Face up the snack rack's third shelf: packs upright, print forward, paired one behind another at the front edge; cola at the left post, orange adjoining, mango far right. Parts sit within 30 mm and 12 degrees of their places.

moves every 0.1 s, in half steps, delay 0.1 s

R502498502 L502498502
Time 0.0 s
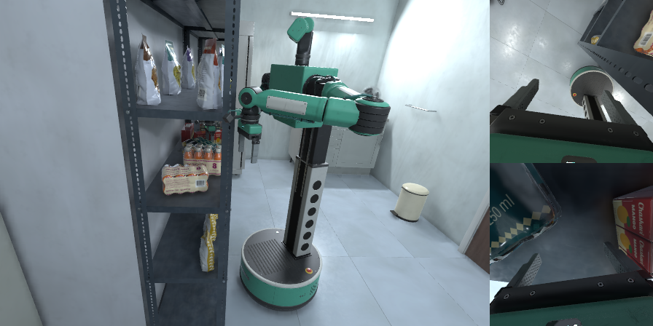C523 R451641663501600500462501592110e526594717 L510587464501600501462499592110e596535429

B495502500
B483506499
B469511499
B460514499
R514492499 B462513499
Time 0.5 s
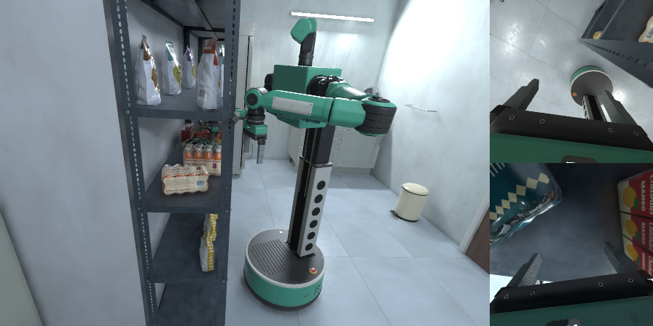C523 R460642664501600500462501592110e534594718 L518587465501600501462500593110e603535429

B472510499
B487505499
B493502491
B488503475
L499498504 B478507458
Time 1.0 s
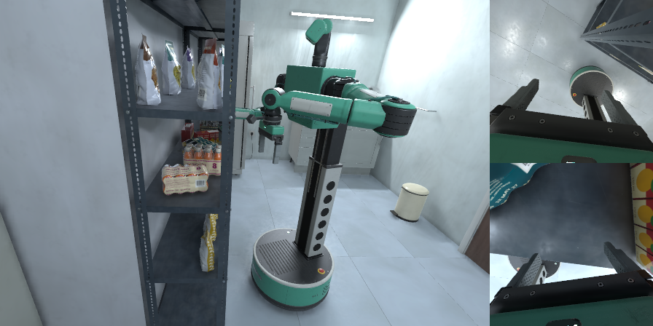C523 R474642667501600500464500593110e548594719 L528588467501600501464499593110e614535430

B469511446
B463513438
B461513435
B464512438
B471510447
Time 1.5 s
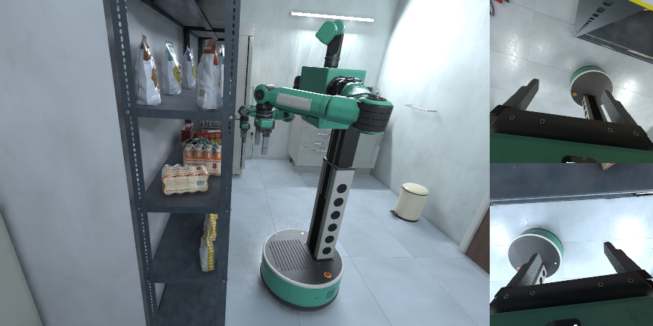C523 R514641696500600499485501599110e594594729 L523586489500600501486499599110e599535432

B478507459
B487504475
hold
hold
hold
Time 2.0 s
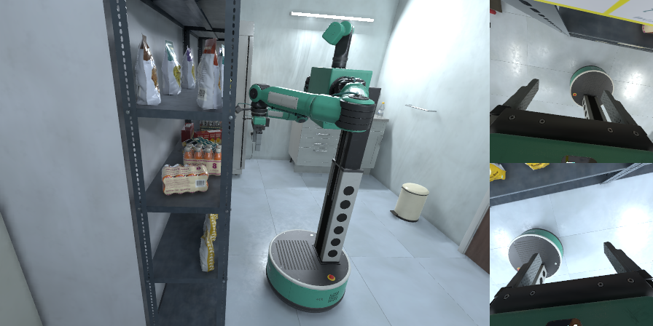C523 R532641705501600499496501600110e621594730 L520587498501600500496500600110e588535436

hold
hold
hold
R502502500 L504502499
R500510500e496512499 L500510500e496512501
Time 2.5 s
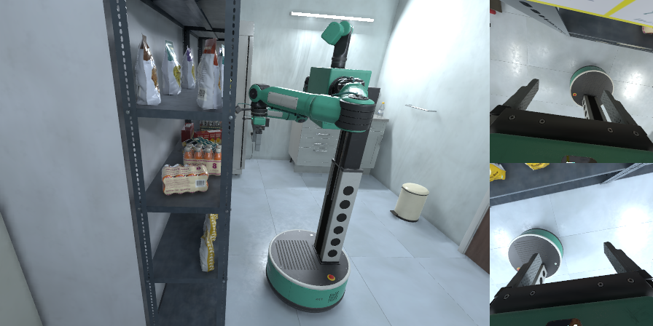C523 R532641705501600500495500600110e621594730 L520587498501600501496499600110e589535436

R500520500e496524501 L498520500e496522501
R502528500e498532500 L500528500e496532501
R502534500e498538498 L504534501e498538500
R502542500e498542498 L504542501e498542500
R502550500e498544498 L504550499e498546500
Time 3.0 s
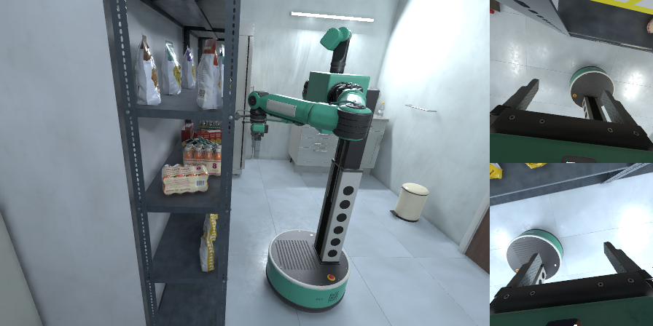C523 R532649705501600500495500600110e621600730 L520595499501600501496499600110e588541436

R502546502e498544498 L502548500e498544500
R502544500e498544498 L502544500e498544500
R502540500e498542498 L502538500e496542501
R502538500e498542498 L502538500e496540501
R502536500e498540500 L502536500e496540501
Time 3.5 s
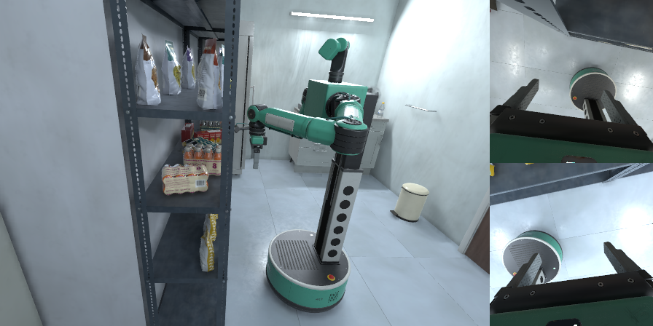C523 R532662705501600500495500600110e621612730 L520608498501600501496499600110e589553436

R502538500e498542500 L502538500e498542500
R502540500e498544498 L502542502e498544500
R502540500e498542498 L502540502e498542500
R502536500e498540500 L504536499e498540500
R502538500e498540500 L504538499e498540500
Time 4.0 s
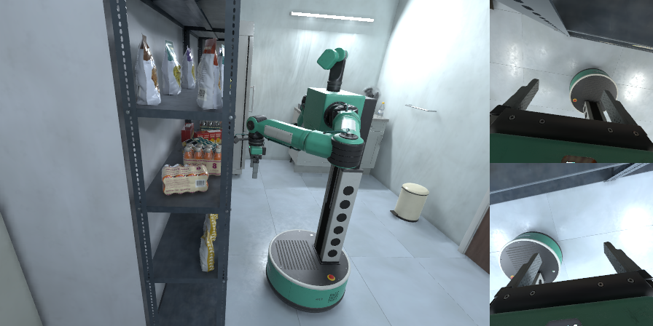C523 R532673705501600500495500600110e621623730 L520619498501600501496499600110e588565436

R502538500e498542500 L502538500e498542500
R502540500e498542498 L502540500e496542501
R502538502e498540500 L502538500e496540501
R502540500e498542500 L502538500e496542501
R502538500e496542499 L502538500e498542500
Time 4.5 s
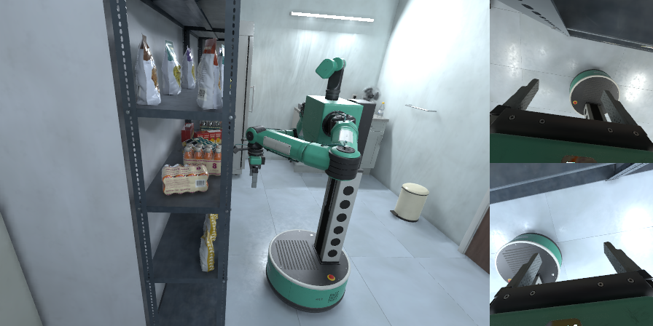C523 R532684705501600500495500600110e621635730 L520630498501600501496499600110e588576436

R502538500e498542498 L502538500e498540500
R502540500e498542498 L502542500e498542500
R500538500e498540500 L502538502e496540501
R500538500e498540500 L502538502e496540501
R502538502e498540500 L502536500e498542500
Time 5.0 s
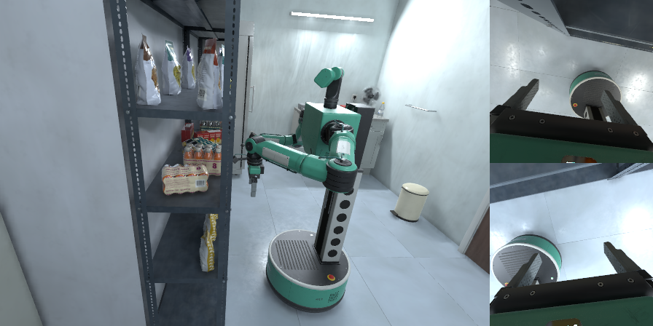C523 R532696705501600500495500600110e621646730 L520641498501600501496499600110e588587436

R502538502e498542500 L502538500e498542500
R502536500e498542500 L502536500e498540500
R502532500e496540501 L502532500e498540500
R502522500e496534501 L502524500e498534500
R502514500e496522501 L502516500e496522501
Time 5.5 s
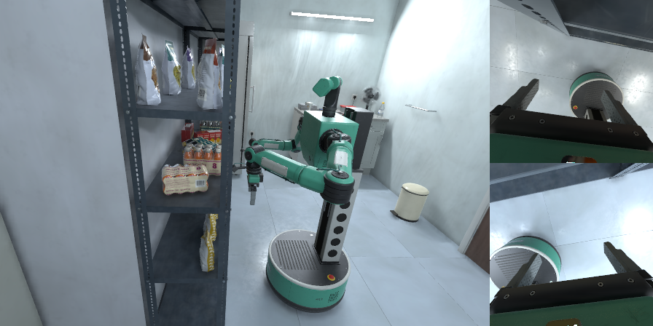C523 R532706705501600500495501600110e621657730 L520652498501600501496499600110e588598436

R500508500
hold
R502500502
hold
hold
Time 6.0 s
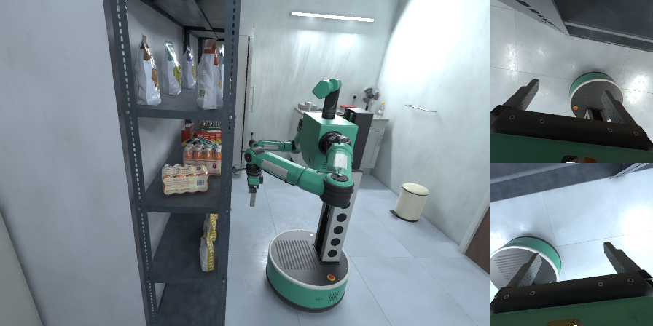C523 R532707705501600500495501600110e621660730 L520653498501600501496499600110e588601436

R500488498501498496488 L510500488501500504500
R499470494502498491500 L521498470500500508500
R496440489504494487500e447458532 L536494440499500516500
R495418485503490481500e427420554 L548492420498500523500
R499404486505488481500e425404557 L554492408499500525500
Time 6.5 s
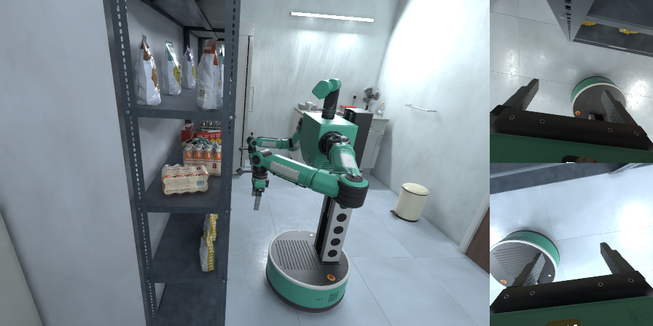C523 R531698704509600502492499600098e615656734 L525652489492600500496500600110e599599432

R503402485505486485500e435404547 L556492406499502527500
R508400486504484491500e451402542 L556490406499502527500
R512398490506484497500e466400537 L556488408499500525500
R519400490505482503500e484394535 L551490415498500523500
R523404492504478509500e502390532 L544492429498500521500
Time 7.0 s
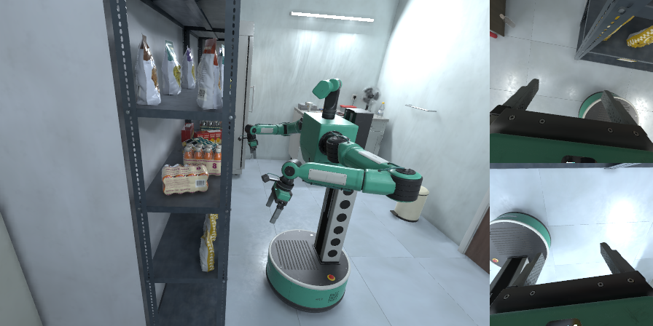C523 R533671700517598510478494597098e600629747 L540650463468595499496500600110e640590431

R529406493505476513500e519406525 L525496459
R531408490503476514500 L508498488
R530410488501476514500 L500500500500500500500
R532410488500476512500
R532416486501478508500
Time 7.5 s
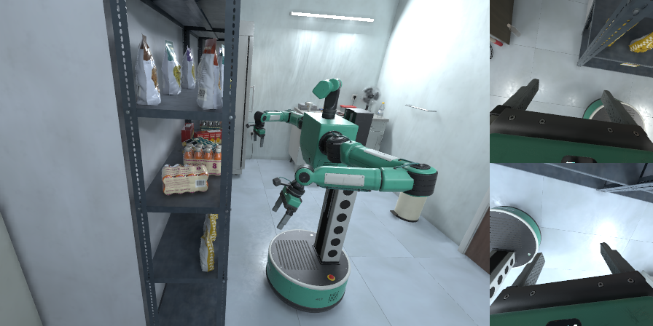C523 R540646697501599515458487590098e605602753 L544649456461592499497500600110e655587435

R526430487500482502500
R513462493498490500500
R504488499
hold
L502498500
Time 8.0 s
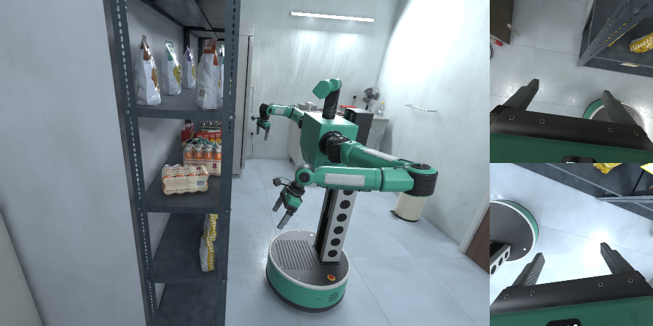C523 R544633695497599515448486584098e609593754 L544649456461592499496500600110e655587435

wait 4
R504498501
hold
R502498500
hold
B501502500
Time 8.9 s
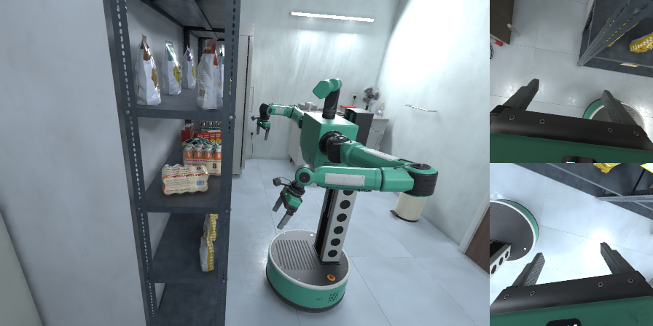C523 R545633695497599515448486585098e609593754 L544649456461592499496500600110e655587435

B505509500
B509519500
B514529500
B518538500
B522545500
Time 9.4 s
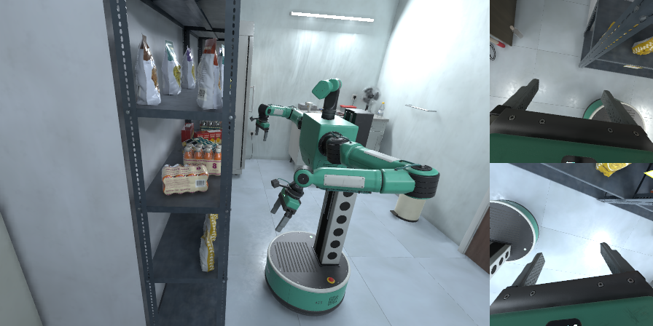C523 R541634688497599514449486585098e605594746 L541649449461592498496500600110e651587427

B525551500
B527556500
B528558500
B528559500
B528558500
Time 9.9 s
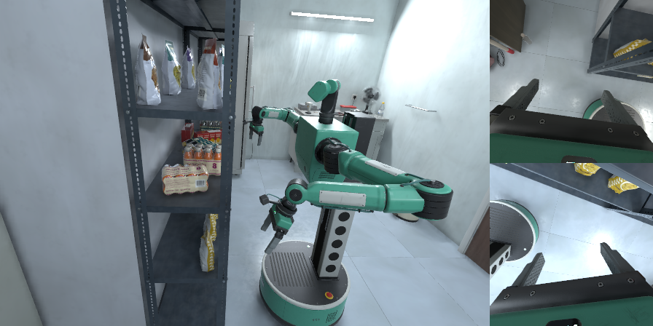C523 R528633658497599514448486585098e593594717 L528649419461592499496500600110e639587398

B527555500
B525551501
B522547501
B518538500
R505500505500500500500 B514530500
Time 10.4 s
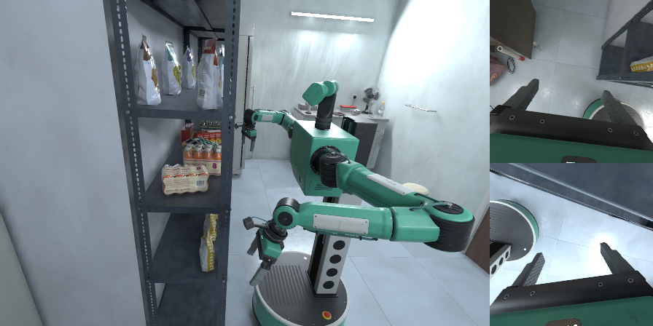C523 R515633628497599515448486584098e580593687 L515650388461592499496500600110e626587368

B510522500
B506511500
R503500504
hold
hold
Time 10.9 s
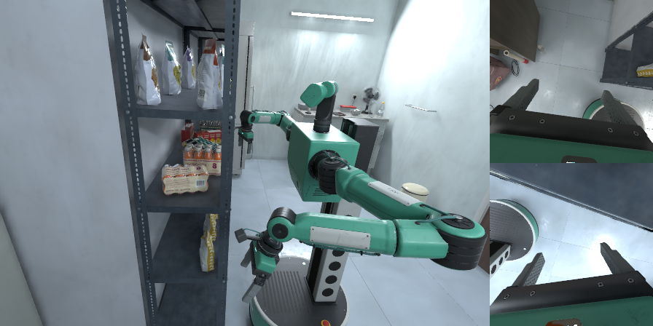C523 R511633618498599515448486584098e575593677 L511650378461592499496500600110e622587358

hold
hold
hold
hold
hold
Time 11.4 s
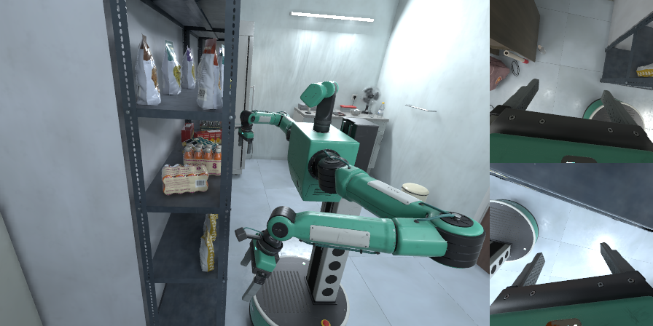C523 R511633618498599515448486584098e575594677 L511649379461592499496500600110e622587358

R468492504496498509500
R432484505491496518500
R410478507490494522500
R401476504490490522500
R398476501492488520500e435558480
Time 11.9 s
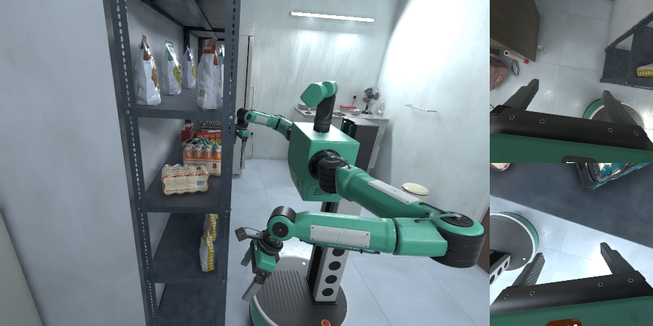C523 R498631619487599509448485584098e569603676 L511649379461592499496500600110e622587358

R398478497493490518500e430536476
R399476490495490515500e426524475
R400476486494488511500e423514472
R401478484493488505500e418514464
R401480482490490502500e415510459
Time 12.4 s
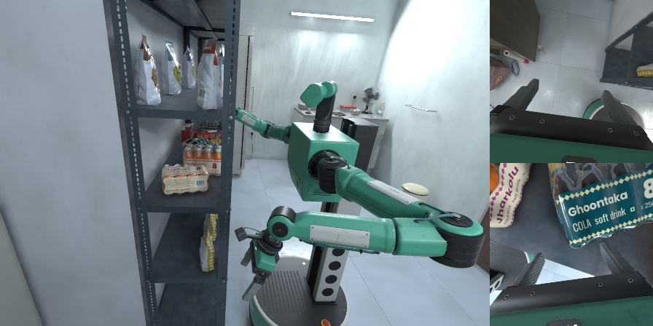C523 R470625617473596500441483579098e550613670 L511649379461592499496500600110e622587358

R402486478489490498500e414502455
R404488477491492494500e419486456
R407494481492492489500e420478452
R408498485493492487500e416478442
R417508489499494486500e427474445
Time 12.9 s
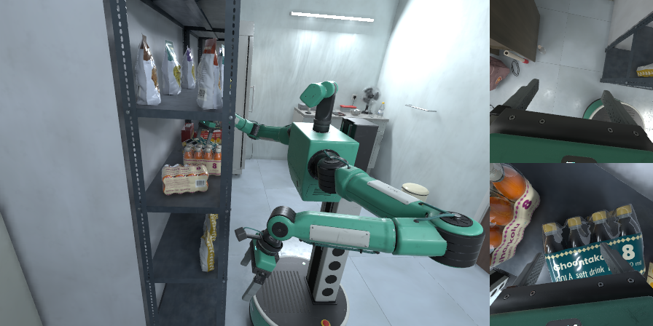C523 R443621612478597488434494574098e527612657 L511649379461592499496500600110e622587358

R430512497504496487500e440468452
R462506501503498493500e466478472
R490500502e488498488
Re498500498
hold
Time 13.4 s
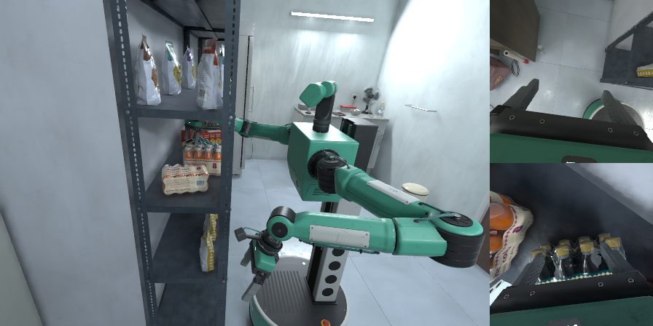C523 R428623610488599488431500572098e514607647 L511649379461592499496500600110e622587358

hold
R495526497500502500500
R491550496500504500500
R496550499
R505538505
